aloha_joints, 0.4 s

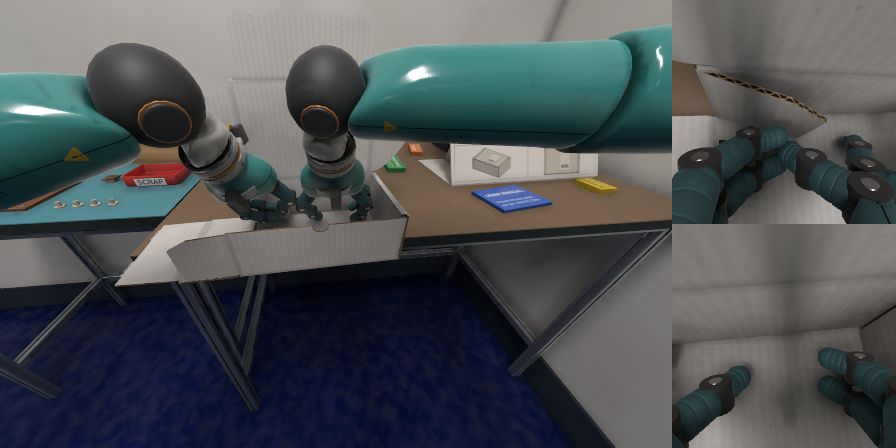R joints 69 28 -66 92 -147 86 -15, 546 -45 822, 51 -9 -85, -2 -100 9, 49, tips 0 -33 145, 12 33 146, -12 33 146. L joints 50 34 -46 103 -151 74 -29, 541 60 835, 55 -23 -80, -10 -97 21, 0, tips 0 4 143, 12 -6 146, -12 -5 146. Torso joints 474. Base. Head -6 35. Camera 193 -9 1043, 82 -8 -57, -10 -99 0
[0.879, 0.586, -0.796, 1.806, -2.628, 1.289, -0.513, 0.00, 0.000, 0.004, 0.143, 0.012, -0.006, 0.146, -0.012, -0.005, 0.146, 1.209, 0.491, -1.154, 1.602, -2.570, 1.505, -0.269, 0.39, 0.000, -0.033, 0.145, 0.012, 0.033, 0.146, -0.012, 0.033, 0.146, 0.474, 0.000, 0.000, 0.000, -0.103, 0.610]

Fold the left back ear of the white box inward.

[0.803, 0.714, -0.725, 1.917, -2.498, 1.239, -0.553, 0.00, 0.000, 0.000, 0.141, 0.012, -0.002, 0.144, -0.012, 0.001, 0.144, 1.201, 0.477, -1.171, 1.565, -2.573, 1.491, -0.273, 0.47, 0.000, -0.043, 0.147, 0.012, 0.033, 0.146, -0.012, 0.033, 0.147, 0.472, 0.000, 0.000, 0.000, -0.103, 0.610]
